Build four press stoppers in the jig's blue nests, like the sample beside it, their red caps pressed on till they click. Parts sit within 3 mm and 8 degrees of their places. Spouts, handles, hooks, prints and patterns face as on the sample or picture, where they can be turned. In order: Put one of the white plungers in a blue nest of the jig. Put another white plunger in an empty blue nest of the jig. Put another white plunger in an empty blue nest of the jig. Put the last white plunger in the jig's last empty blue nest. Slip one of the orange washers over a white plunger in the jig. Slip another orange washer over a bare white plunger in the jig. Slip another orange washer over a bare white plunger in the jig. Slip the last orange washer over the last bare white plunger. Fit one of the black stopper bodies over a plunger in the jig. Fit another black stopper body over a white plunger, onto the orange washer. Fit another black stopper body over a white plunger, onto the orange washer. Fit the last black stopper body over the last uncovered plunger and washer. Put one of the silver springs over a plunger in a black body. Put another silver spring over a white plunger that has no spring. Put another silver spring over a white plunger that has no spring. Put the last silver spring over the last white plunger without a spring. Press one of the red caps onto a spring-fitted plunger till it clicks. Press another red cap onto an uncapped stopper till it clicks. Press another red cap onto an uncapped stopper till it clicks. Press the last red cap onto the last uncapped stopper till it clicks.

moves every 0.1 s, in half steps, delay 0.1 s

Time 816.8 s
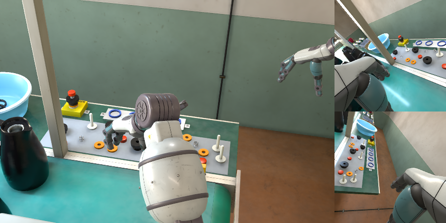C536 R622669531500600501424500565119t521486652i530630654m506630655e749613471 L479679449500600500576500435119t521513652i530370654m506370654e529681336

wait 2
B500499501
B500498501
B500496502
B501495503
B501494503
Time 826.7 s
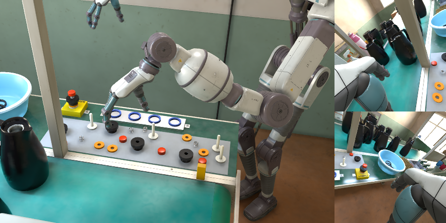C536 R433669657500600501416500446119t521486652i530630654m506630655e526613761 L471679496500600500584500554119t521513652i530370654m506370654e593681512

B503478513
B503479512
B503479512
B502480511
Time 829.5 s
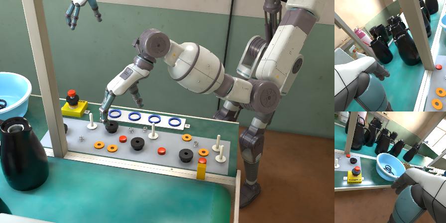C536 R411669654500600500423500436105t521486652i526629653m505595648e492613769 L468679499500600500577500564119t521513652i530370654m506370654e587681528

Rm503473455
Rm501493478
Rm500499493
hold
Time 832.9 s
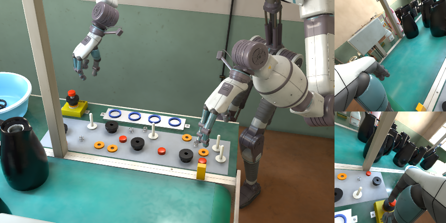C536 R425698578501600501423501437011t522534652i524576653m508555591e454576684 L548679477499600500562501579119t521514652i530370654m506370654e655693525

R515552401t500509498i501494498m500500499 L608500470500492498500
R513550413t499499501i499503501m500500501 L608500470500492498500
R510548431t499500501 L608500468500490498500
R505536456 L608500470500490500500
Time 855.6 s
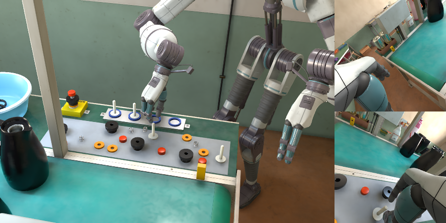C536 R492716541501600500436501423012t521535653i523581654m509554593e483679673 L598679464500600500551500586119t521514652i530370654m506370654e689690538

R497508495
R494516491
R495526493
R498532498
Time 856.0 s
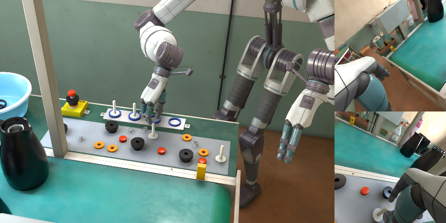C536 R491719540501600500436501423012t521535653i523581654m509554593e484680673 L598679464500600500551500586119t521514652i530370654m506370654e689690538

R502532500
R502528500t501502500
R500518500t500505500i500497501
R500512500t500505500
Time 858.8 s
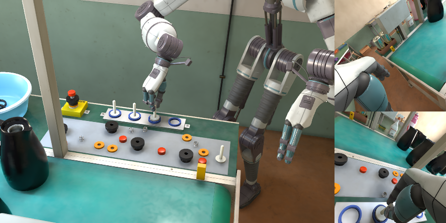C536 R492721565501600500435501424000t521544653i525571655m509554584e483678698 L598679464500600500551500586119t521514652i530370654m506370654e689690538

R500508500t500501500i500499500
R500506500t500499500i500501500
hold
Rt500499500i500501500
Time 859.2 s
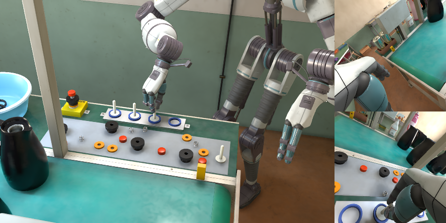C536 R492723565501600500435501424001t521542654i524572656m509554584e483678698 L598679464500600500551500586119t521514652i530370654m506370654e689690538

Rt500499500i500501500
Rt501497500i500503500
Rt500494500i499507500m500500503
Rt500493500i498508500m500499504
Rt500495500m500498505
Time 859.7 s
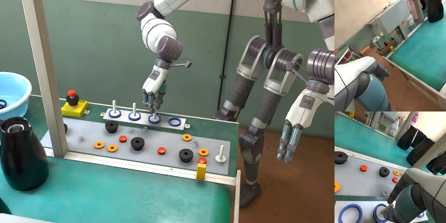C536 R492723565501600500435501424009t521537654i524578656m509554586e483678698 L598679464500600500551500586119t521514652i530370654m506370654e689690538

Ri499503499m500499504
Rm500500503
Rm500501503
R500492500
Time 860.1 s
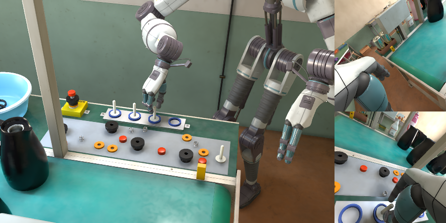C536 R492723565501600500435501424012t521535654i523581655m509553591e483678698 L598679464500600500551500586119t521514652i530370654m506370654e689690538

R500466500m500501502
R508444491
R535448468e494502450
R566468446e506518420
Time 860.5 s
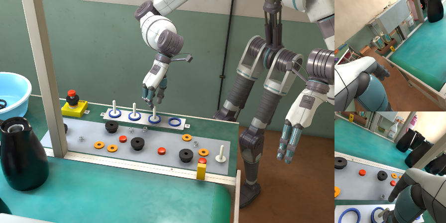C536 R495714563501600500435500424013t521535654i523581655m509554592e482678693 L598679464500600500551500586119t521514652i530370654m506370654e689690538

R579480432e517528403
R581488428e526532401
R583494429500498500500e530530402
R581496430e534526403
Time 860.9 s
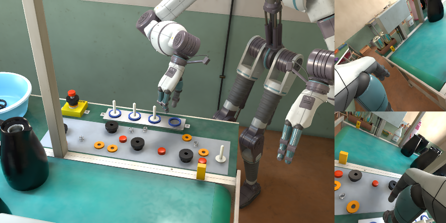C536 R512711548501600500436501424013t521535654i523581655m509554592e487684673 L598679464500600500551500586119t521514652i530370654m506370654e689690538

R581498430e537524403
R581498428e541520406
R581500428e545516409
R581502430500498500500e546512411
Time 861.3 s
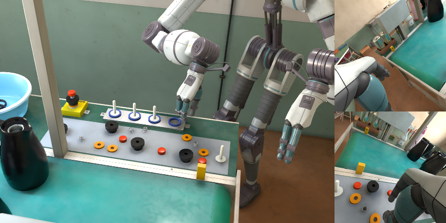C536 R529711533501600500436501423013t521535654i523581655m509554592e496688653 L598679464500600500551500586119t521514652i530370654m506370654e689690538

R581504430e550510414
R583506431e553508417
R581506430e555506419
R578514436e555506429
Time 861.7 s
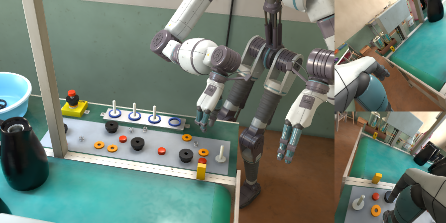C536 R547712519501600501436501423013t521535654i523581655m509554592e507690635 L598679464500600500551500586119t521514652i530370654m506370654e689690538

R564518445498498502500e547504446
R544518462e535502466
R522512482e517502485
hold
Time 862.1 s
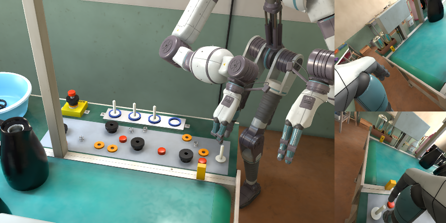C536 R557715510500600500437500422013t521535654i523581655m509554592e515690626 L598679464500600500551500586119t521514652i530370654m506370654e689690538

hold
hold
R497508493
R494518489
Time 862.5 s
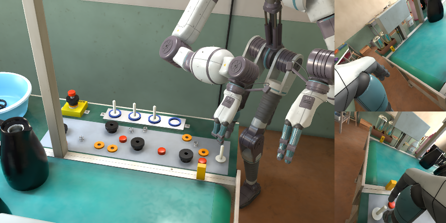C536 R557716510500600500437500422013t521535654i523581655m509554592e515690626 L598679464500600500551500586119t521514652i530370654m506370654e689690538

R496526491
R498532498
R500532500
R500528500t500503499i500499500
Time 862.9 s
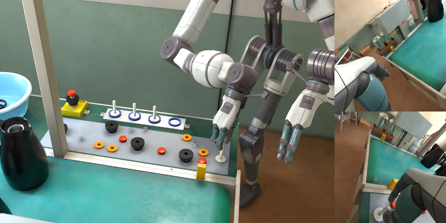C536 R556722509500600500437500422013t521535654i523581655m509554592e516692628 L598679464500600500551500586119t521514652i530370654m506370654e689690538

R498518500t500506499i500496500
R498512500t500506500
Ri501496500
Rt500503500i501495500
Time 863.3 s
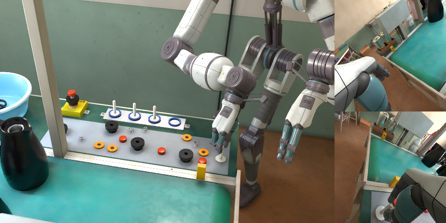C536 R556725509500600500437500422005t522540653i523578655m509554592e517693628 L598679464500600500551500586119t521514652i530370654m506370654e689690538

Rt500504500
Rt500505500i500496500
Ri500496500
R499498504t500499500i500495500
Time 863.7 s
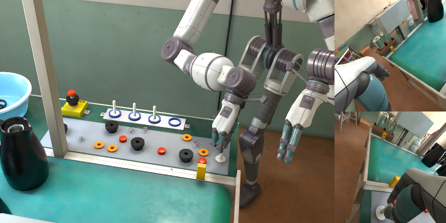C536 R556725509500600500437500422000t522544654i524574655m509554592e517693629 L598679464500600500551500586119t521514652i530370654m506370654e689690538

R489482516t500502499i500497499
R475464532t501505498i501497498m500500496e470490518
R455458552e453490540
R441466572t501507498i501496499m500500496e447494561
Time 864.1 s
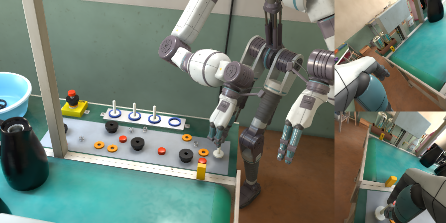C536 R551719515500600499437499422000t522544653i524573654m509554589e511691633 L598679464500600500551500586119t521514652i530370654m506370654e689690538

R435478583t500506499m500500496e446498577
R433482583502502498500m500500496e447494583
R433490583i500494498m500500496e450492588
R433492583e453488593
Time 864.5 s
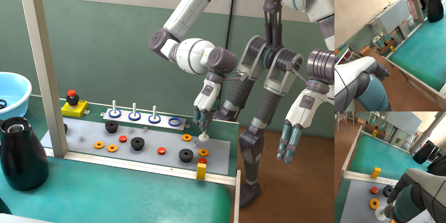C536 R537715532501600499436500423000t521545653i524573655m509554585e499690651 L598679464500600500551500586119t521514652i530370654m506370654e689690538

R434498585e456488597
R432500584e458484600
R432506584e461480604
R435508581e467476604
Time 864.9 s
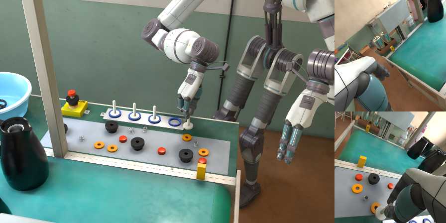C536 R523715550501600500436500423000t521545653i524572655m509554584e490687672 L598679464500600500551500586119t521514652i530370654m506370654e689690538

R446516567500502500500e478480589
R461522551e486486569
R478516526
hold
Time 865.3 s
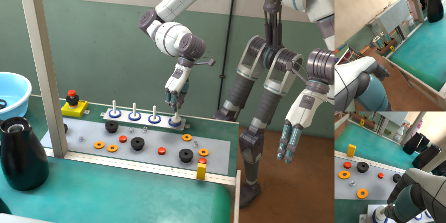C536 R514718561501600500436500423000t521545653i524572655m509554584e487684687 L598679464500600500551500586119t521514652i530370654m506370654e689690538

hold
R500500500
hold
R500506502
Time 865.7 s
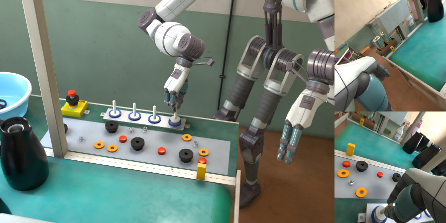C536 R514718561501600500436500423000t521545653i524572655m509554584e487684687 L598679464500600500551500586119t521514652i530370654m506370654e689690538

R500512502
R500514502
R500512500
R500512500
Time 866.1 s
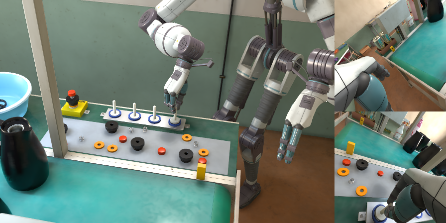C536 R513721561501600500436500423000t521545653i524572655m509554584e487684688 L598679464500600500551500586119t521514652i530370654m506370654e689690538

R500512500t501504499i500496499
R500508500t500501500i500499500
R500506500t500499500i500501500
hold
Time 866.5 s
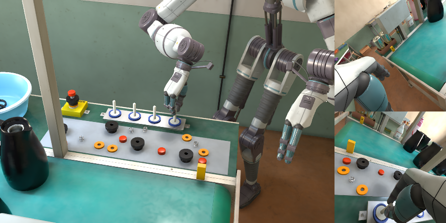C536 R513722561501600500436500423000t521544654i524573655m509554584e488685688 L598679464500600500551500586119t521514652i530370654m506370654e689690538

Rt500499500i500501500
Rt500499500i500501500
Rt500497500i499504500
Rt501491500i499508500m500500503
Rm500500506
Rt500494500i499504500m500500506
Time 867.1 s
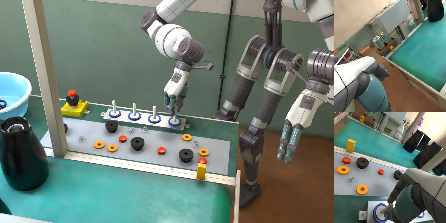C536 R513723561501600500436500423008t521539653i523579655m509554585e488685689 L598679464500600500551500586119t521514652i530370654m506370654e689690538

Rt500498500i500501500m500499504
R500494500m500500503
R500464500m500500503
R500438500e483482484
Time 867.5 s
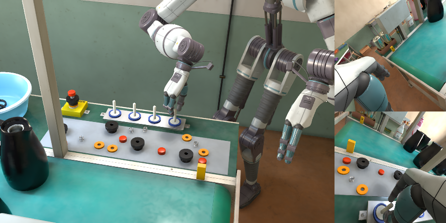C536 R513722561501600500436501423012t521535653i523581655m509554591e488685688 L598679464500600500551500586119t521514652i530370654m506370654e689690538

R500450500
hold
hold
hold
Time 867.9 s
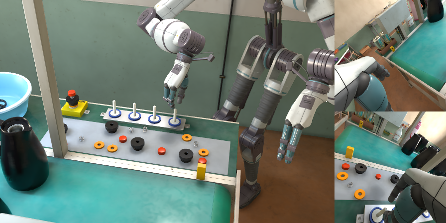C536 R514714561501600500436500423013t521535653i523581655m509554593e486683686 L598679464500600500551500586119t521514652i530370654m506370654e689690538

hold
Rt500495501i499507502
Rt499481503i498523503
Rt500464501i498536500
Rt501461498i500536497
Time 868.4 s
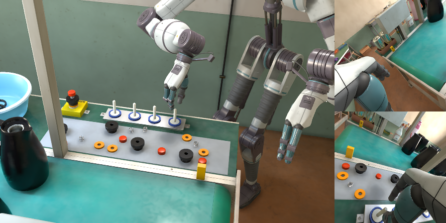C536 R514714561501600500436500423031t521524656i522596658m509554593e486682686 L598679464500600500551500586119t521514652i530370654m506370654e689690538

Rt501470496i500527495
Rt500483497
Rt500492498
hold
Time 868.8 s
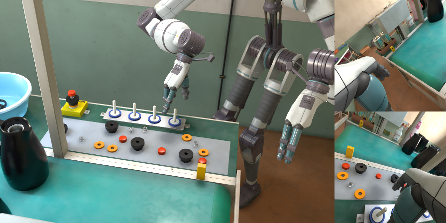C536 R513714561501600500436500423083t521488652i521629653m509554593e486682686 L598679464500600500551500586119t521514652i530370654m506370654e689690538

R501500496t500505501i500499500
R509496485496510497500t500510501i500495501
R518496471495520495500t500513501i500492502
R527504456495528493500t500512500i500491501
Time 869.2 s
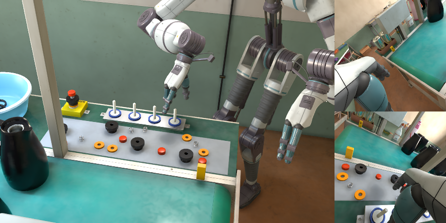C536 R515713559502600498432500426076t522494653i521626653m509554593e488685683 L598679464500600500551500586119t521514652i530370654m506370654e689690538

R533512447495532495500t500511500i500490501
R536520444495536497500t500511500i500489500e553542427
R536524444495536497500t500509499i500489500e555540427
R535526446495536497500t500510493i500489499e561538428
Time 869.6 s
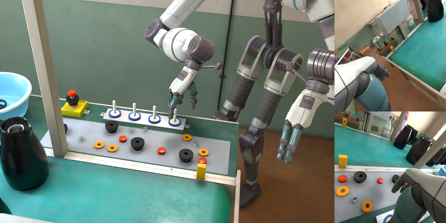C536 R522716548506600493417501445055t522508653i521613655m509554593e500694668 L598679464500600500551500586119t521514652i530370654m506370654e689690538

R537528446494536499500t502512485i500489494e565536429
R538528444494536501500t502511483i501490488e567530428
R538532444496536501500t501505489i502490484e569526428
R538534444496536499500t500502493i501497492e571522428
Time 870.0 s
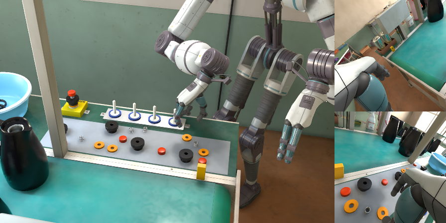C536 R529722537505599488405501468033t524522638i522597646m509554593e514701653 L598679464500600500551500586119t521514652i530370654m506370654e689690538

R536534442496536499500t500501497i501497492e573516429
R536538444498536502500i501499496e575512429
R535540446498534502500t501500499i501498496e575508431
R532542453498530502500e562504443
